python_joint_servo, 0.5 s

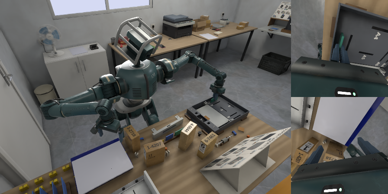R joints 115 83 -97 135 -75 101 -78, 295 -313 987, 0 0 -100, -76 -65 0, 110. L joints 87 112 -101 101 89 -76 -101, 236 601 835, 1 0 -100, 100 0 1, 5. Torso joints 339. Base. Camera 871 -421 1673, -69 39 -61, 50 86 -2
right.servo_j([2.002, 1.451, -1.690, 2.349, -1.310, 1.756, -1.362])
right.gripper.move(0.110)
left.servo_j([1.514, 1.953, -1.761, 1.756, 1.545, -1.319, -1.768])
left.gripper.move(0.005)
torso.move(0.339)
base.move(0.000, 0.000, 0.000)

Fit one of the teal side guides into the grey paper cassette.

left.servo_j([1.513, 1.953, -1.760, 1.759, 1.544, -1.320, -1.764])
left.gripper.move(0.020)
